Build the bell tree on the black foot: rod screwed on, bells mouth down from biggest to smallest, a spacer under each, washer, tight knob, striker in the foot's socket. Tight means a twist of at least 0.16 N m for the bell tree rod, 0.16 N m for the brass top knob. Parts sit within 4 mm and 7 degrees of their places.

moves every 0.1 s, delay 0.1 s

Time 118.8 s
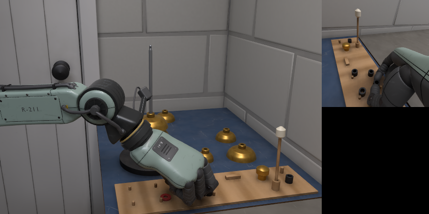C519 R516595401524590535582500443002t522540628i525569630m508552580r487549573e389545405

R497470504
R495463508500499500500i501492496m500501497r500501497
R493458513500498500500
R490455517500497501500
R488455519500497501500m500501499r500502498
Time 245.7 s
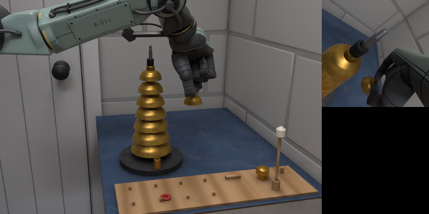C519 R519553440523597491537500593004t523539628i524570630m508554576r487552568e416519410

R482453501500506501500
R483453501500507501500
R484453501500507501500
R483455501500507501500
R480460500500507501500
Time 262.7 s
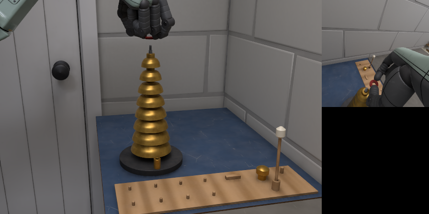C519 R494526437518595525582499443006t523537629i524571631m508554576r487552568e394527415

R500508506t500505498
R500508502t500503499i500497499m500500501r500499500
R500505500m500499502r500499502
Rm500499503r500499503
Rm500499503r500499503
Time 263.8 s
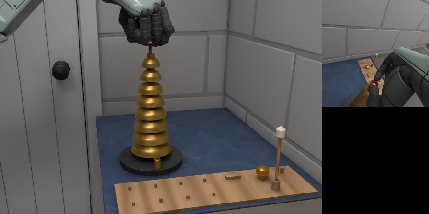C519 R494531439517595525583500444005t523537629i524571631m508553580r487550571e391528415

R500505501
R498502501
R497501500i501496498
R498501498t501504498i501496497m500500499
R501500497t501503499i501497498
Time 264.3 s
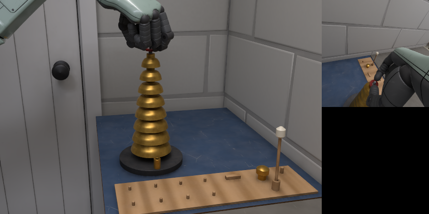C519 R494533439517595525583500444005t523538629i524571631m508553580r487550571e389528414

R502500498t500503499m500500501
R502500500
R502500502i500498499
R501502502
R500503500
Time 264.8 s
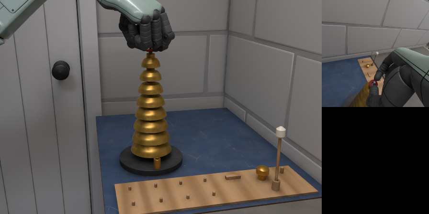C519 R495533439518595525583500444006t522537629i524571630m508553581r487550571e390528414

R499503500t501504498i500497498m500500499
Ri500498499
R500500500t501503499
Rm500500501
Rt500502499m500500501
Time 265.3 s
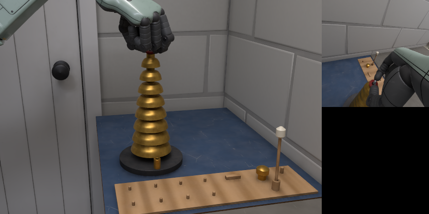C519 R494534439518595525583500444005t523537629i524571630m508553580r487550571e389528414

Rt500501500i500499500
R500499500t500499500i500501500m500500499
hold
R499498499t500499500i500502500
R498498497t499496500i499506500m500500504r500499504
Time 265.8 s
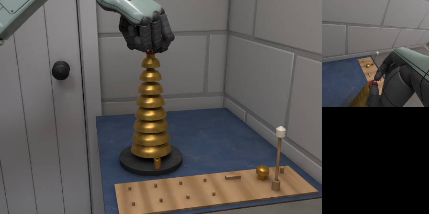C519 R494534439517595525583500444006t523537629i524572630m508553580r487550571e389528414

R496497494t500493500i499509500m500500507r500499506
R492495489t500491501i499511500m500500507r500499506
R490494485t499494500i499507500m500500505r500499504
R492496482499498501500t499498500m500500503r500500503
R497498480498495502500
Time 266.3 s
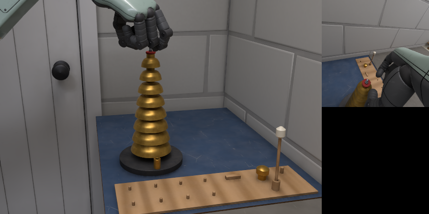C519 R491531433517595525583500444022t522527629i523584631m508552588r487548578e386529412

R505502483496491502500m500500501r500500501
R514507487495488503500
R520511491494486503500
R523513493493485503500
R525514495493484502500
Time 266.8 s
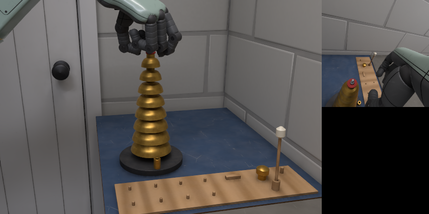C519 R496535425507598519593500463021t522528629i522584631m508552589r487548580e393527410

R526514496493484501500
R526514496493485501500
R526514496493485501500
R526515497493484500500
R526515497493484499500
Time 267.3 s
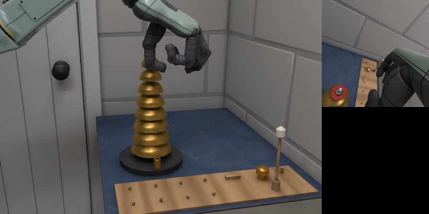C519 R511543422499600507600501493022t522528629i522584631m508552589r487548580e405524410

R526515497493484499500
R526514497493484498500
R527514497492484497500
R526515497493485497500
R526515497493485497500
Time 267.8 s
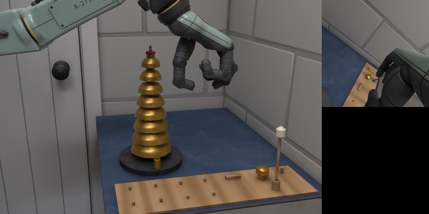C519 R526551420501600492597501524022t522528629i522584631m508552589r487548580e416519409

R526515498493484497500
R526515498493484496500
R526515497494484496500
R525515497494484496500
R526515497494484495500
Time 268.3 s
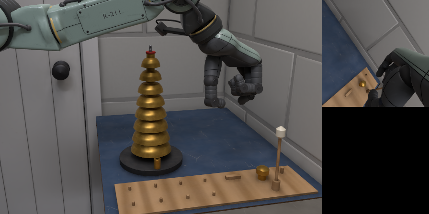C519 R541559417510598481585501553022t522528629i522584631m508552589r487548580e427512407

R525515498495484494500
R524514498495485494500
R522512498496487495500
R519510498497488496500
R513508499497491496500
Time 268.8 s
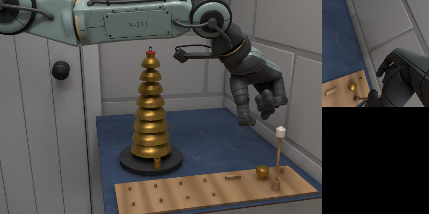C519 R555567416525594477567501574022t522528629i522584631m508552589r487548580e439503405

R508505499498494497500
R504503500
hold
hold
hold
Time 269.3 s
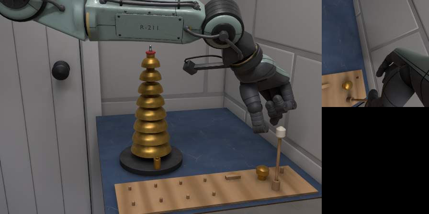C519 R558569415529593477561500579022t522528629i522584631m508552589r487548580e442501405

hold
R500504500e499506500
R500512500e499513500
R500520500e499519500
R500524500e500521500
R500526500e500521500
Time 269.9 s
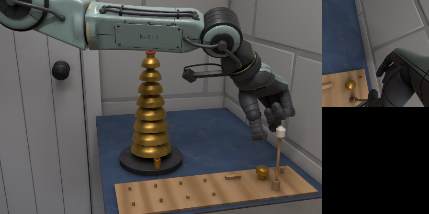C519 R558576415529593477561500579022t522528629i522584631m508552589r487548580e442508405

R500523500e500521500
R500521500e499521500
R500519500e499521500
R500513500e498522500
R500505500
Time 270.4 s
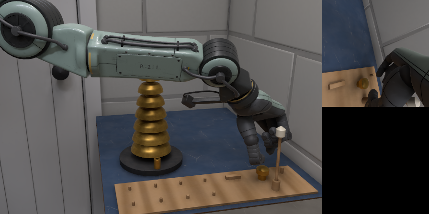C519 R558588415529593477561500579022t522528629i522584631m508552589r487548580e442520405

hold
hold
hold
hold
R500506501
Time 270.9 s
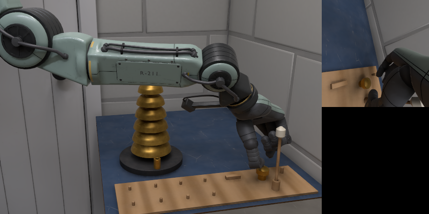C519 R558588415529593477561500579022t522528629i522584631m508552589r487548580e442521405

R500512501
R500515500
R500514500
R500512500
R500509500
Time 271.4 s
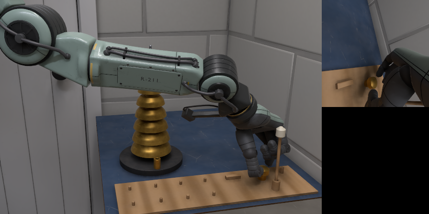C519 R558595415529593477561501579022t522528629i522584631m508552589r487548580e444518405

R500505500
hold
R499500500
hold
hold
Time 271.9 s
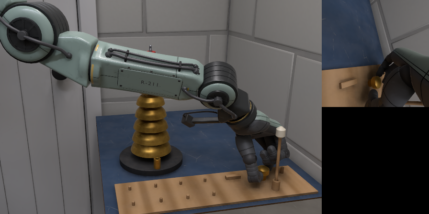C519 R558597415529593477561500579022t522528629i522584631m508552589r487548580e444518405

Rt500502500i500498500
Rt501505500i501495500
Ri501495500
Ri501495500
Rt500502499i501495500
Ri500495500
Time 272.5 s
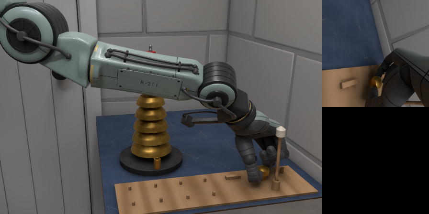C519 R558597415529593477561500579013t523533629i524578631m508552589r487548580e444518405

Rt500499500i500499500
Rt500502499i500497498m500500499r500500499
Rt500507497i501494496m500500496r500500496
Rt501509496i502491495
R500499500m500500496r500500496
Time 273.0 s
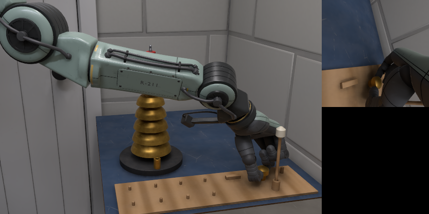C519 R558597415529593477561500579010t523534628i524576630m508552586r487548576e444518405

R500496500t501509497i502490497m500500496r500500497
R500491500m500500496r500500497
R500484500m500500496r500500497
R500481500m500500496r500501497
R500487500i501489495m500500496r500501497
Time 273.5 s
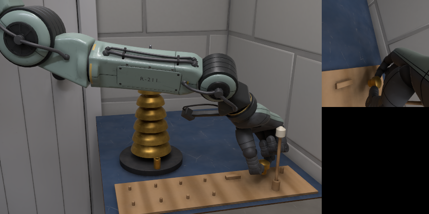C519 R558591415530593477561500579010t523535628i524576631m508552580r487549571e442520405

R500496500500500500500
R500500500m500501498r500501498
hold
R500499500
R500495500m500501499r499502499e500495500
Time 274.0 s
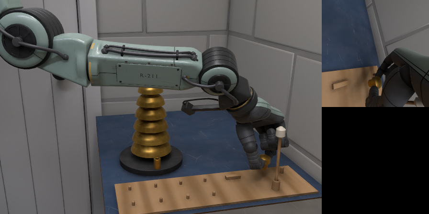C519 R558590415530593477561500579010t523535628i524576631m508553576r487550569e442520405

R500487500e500487500
R500480500e500482500
R499475500e499481500
R499475500e499481500
R500479500e500480500
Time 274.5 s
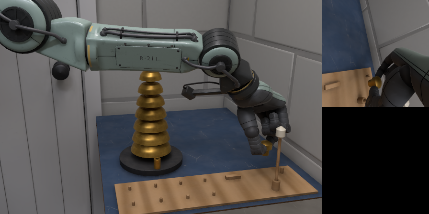C519 R558579415530593477561500579011t523535628i524576631m508554576r486552568e441512405

R500481500e501480500
R500480501e500480500
R500483501e501479500
R500491500e501483500
Re501492500
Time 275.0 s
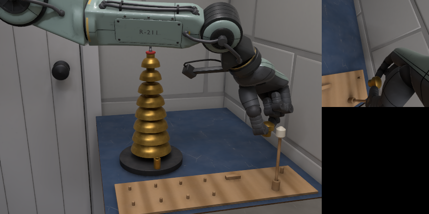C519 R558570415530593477561500579011t523535628i524576631m508554576r486552568e442501405

hold
hold
hold
R499498500
R497492501
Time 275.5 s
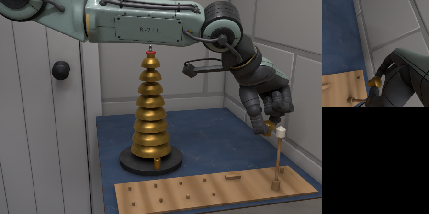C519 R558570415530593477561500579011t523535628i524576631m508554576r486552568e442501405

R494485502500499500500
R488477505500498500500
R482472507500497500500
R476470509500497500500
R471471511500496501500
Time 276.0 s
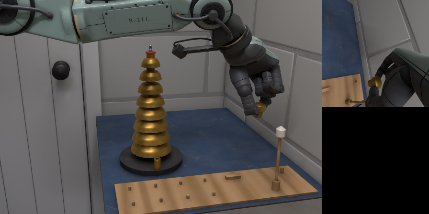C519 R550557418531592478558500582011t523535628i524575631m508554576r486552568e433508406

R468471513500495501500
R466471514500495501500
R464471514500495501500
R464472514500495501500
R463472515500494501500
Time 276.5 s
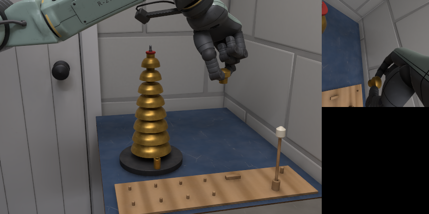C519 R531541426534592481550500587011t523535628i524575631m508554576r486552568e420517407

R463472515500494501500
R462473515500495502500
R462474515500495502500
R463476515500494501500
R463478515500494501500t499508497
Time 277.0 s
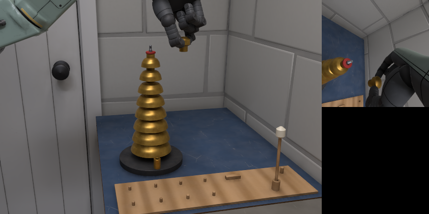C519 R510526434536592484540500592011t523535628i524575631m508554576r486552568e412521409

R467483513500495502500
R473491510500496502500
R481500508500497501500
R487507506500498501500
R493510503
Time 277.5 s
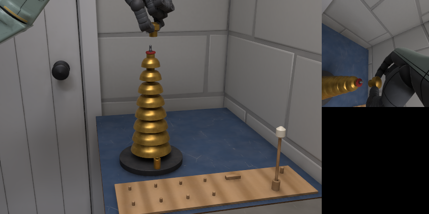C519 R497523439536592487534500594011t522535629i524576631m508554576r486552568e405524410

R498509501
R500506500
hold
hold
R500501500
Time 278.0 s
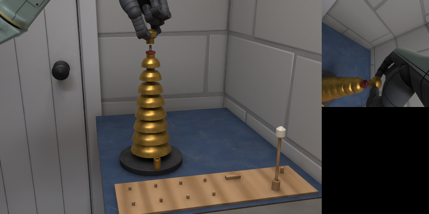C519 R496526440535593487534500594011t522535629i524576631m508554576r486552568e403524410

R500503501
R500503501
R500502501
R500501501
R499500501
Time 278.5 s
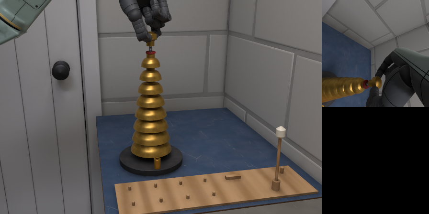C519 R496527440535593487534500594011t522535629i524576631m508554576r486552568e403525410

R498500500
R498500499
R499500498
R501500498
R502500500
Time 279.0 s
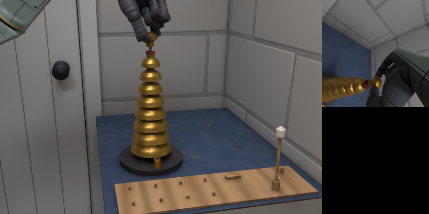C519 R496527440535593487534500594011t521535629i524576631m508554576r486552568e402525410

R502500501
R500501501t502508497
R498502500
R498503500
R499503500
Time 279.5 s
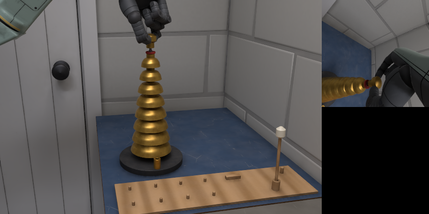C519 R496528440536593487534500594011t522535629i524575631m508554576r486552568e402525410

R499503500
hold
hold
R500502499500514500500
R500501498500529500500
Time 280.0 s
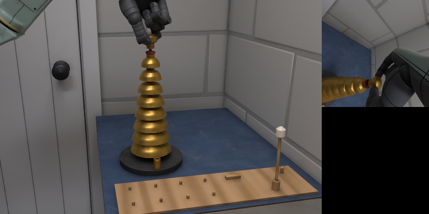C519 R496529440534593484542500591011t522535629i524575630m508554576r486552568e400525411

R499501499500534500500
R500501499500534500500
R500501499500533500500
R499501499500533499500
R499501499499534499500
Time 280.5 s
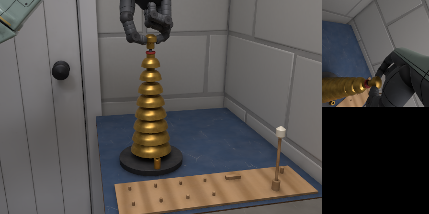C519 R496528438518593468588500547011t522535629i524575630m508554576r486552568e397526416

R500501499499535500500
R500501499500536500500
R499501499500537500500
R500501499499538500500
R500501499499537501500
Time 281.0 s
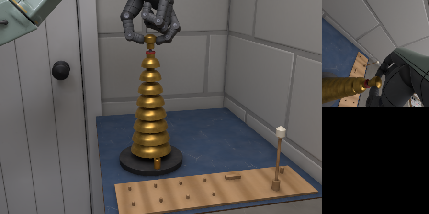C519 R494529438492593464598500478011t523535629i524575630m508554576r486552568e406521427

R500501500499523500500
R500501500499508500500
hold
hold
hold
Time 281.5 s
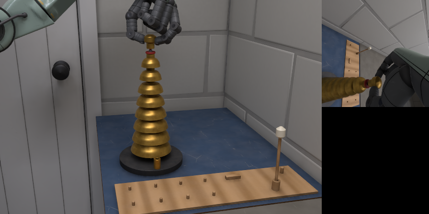C519 R494529438484593466591500458011t522535629i524575630m508554576r486552568e410519430

Rt501506498i502492497
R500500499t500502499i500497499
R500501499t500499500i499500500
R500502499502497500500
R500501499507485498500t500499500i500501500
R500500499512474497500t500499500
R500499498513471497500t500496500i500503499
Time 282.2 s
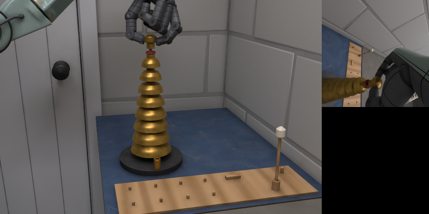C519 R494529439491595470596501472014t523533629i523578631m508554576r486552568e405522425

R500499498513473498500t500494501i500505499m500499504r500498503
R501500500513475499500t500496500m500498508r501497507
R501501501512477500500t500500499m500498509r501497508
R501500500511478502500t500502499m500500507r500499507
R501499500511477503500m500500506r500500505
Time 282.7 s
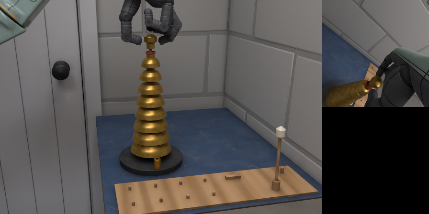C519 R495529439501600491598501520019t523529629i523583630m508552584r487549575e401525415

R501499500511477503500r500500503
R501500499511476504500
R501500500512474506500
R501500501512473508500
R502499500511471510500
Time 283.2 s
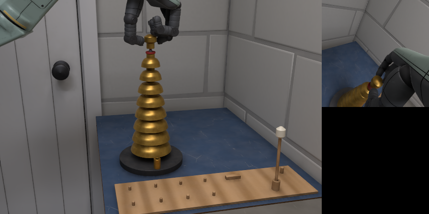C519 R495530440491599510578500563018t522530628i523583630m508552589r487549579e410522408

R502499500510470511500
R502498500507479508500
R501498500503492503500
hold
hold
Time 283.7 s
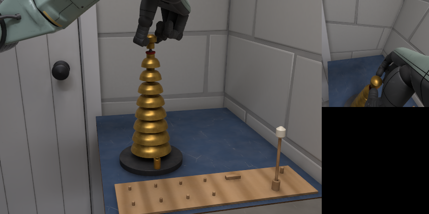C519 R495529440473595516551500586018t522530628i523583630m508552589r487549579e422516405

hold
hold
hold
R501501500
hold
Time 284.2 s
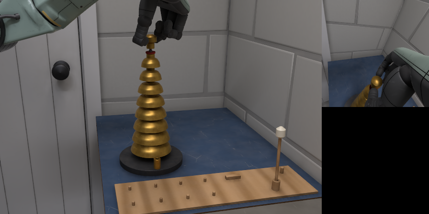C519 R495529440474595516551500586018t522530628i523583630m508552589r487549579e422516405

R500500500
hold
hold
Rt500502500i500498500
R500499500t500505500i500496500
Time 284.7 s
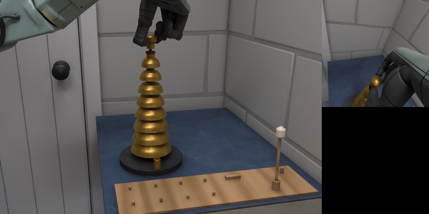C519 R495529440474595516551500586018t522530628i523583630m508552589r487549579e422516405

hold
R499500500i500496500
R500501500t500497500i501496500
R500501500500502500500t500497500i500500501
R500501500500517500500t500502499i500498499m500500499r500500499
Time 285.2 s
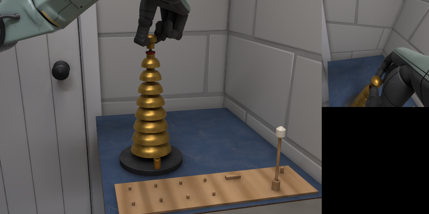C519 R495529440474595516552500586013t522532628i524577630m508552589r487549579e422516405

R499500499500533500500t501507498i501494497m500500496r500500496
R497499498500539500500t501511497i502491496
R497499499500539500500t501509497m500500496r500500496
R498499501500537499500t501509497i501491497m500500496r500500497
R498499501500536499500t502509497m500500496r500500497
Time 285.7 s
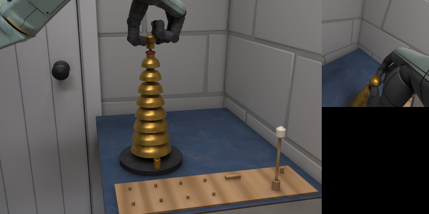C519 R495530440487595528592501539010t521535628i524576630m508552584r487549574e403525408

R498499501500535499500m500500496r500501497
R499500501500533499500m500500496r500501497
R499500501500532500500
R499500502499532500500m500501497r500501497
R500500502499532500500
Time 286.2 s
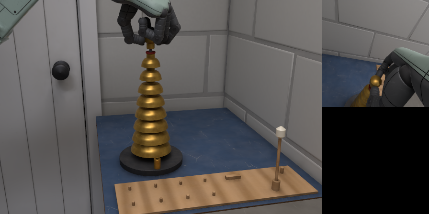C519 R494530440507595531597500475010t521535628i524576630m508552578r487550570e392527412

R500500502500532500500
R500500502499533500500m500501499r500501499
R500500502499535500500
R501500502500536500500
R501500502500535501500
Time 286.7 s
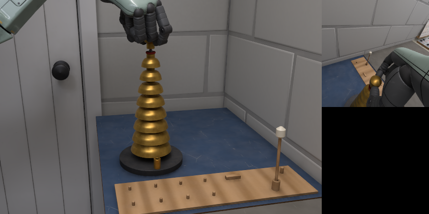C519 R494530440525595520562500422010t521535628i524576630m508554576r487551568e396526420

R502499502499522501500
hold
hold
hold
hold
